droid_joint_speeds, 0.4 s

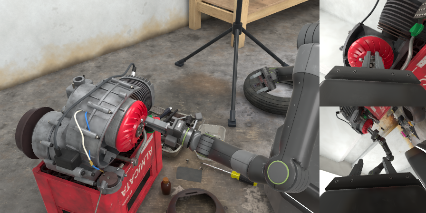R joints 26 3 37 102 -105 -165, 456 -37 315, -21 95 23, -67 3 -74, 58. L joints -20 35 97 -96 -38 59, 435 549 410, 85 48 20, 31 -17 -93, 13. Torso joints 229. Camera -332 1044 1117, 67 -47 -58, -60 -80 -4

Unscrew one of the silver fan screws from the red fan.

[0.00, 0.00, 0.00, 0.00, 0.00, 0.00, 0.47, -0.01, 0.02, 0.03, 0.07, -0.01, 0.95, 0.75, 0.000]
